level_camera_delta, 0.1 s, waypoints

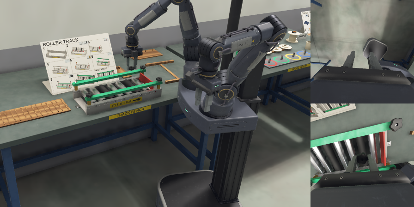R -85 819 1848, 0 100 0, 90 0 43, 32. L 216 648 1151, 0 100 0, -55 0 83, 43. Base. Camera 981, 3 49 87, 100 -6 0

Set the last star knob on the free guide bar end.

R500500500501500500493 L499500499500500501500 B534544416
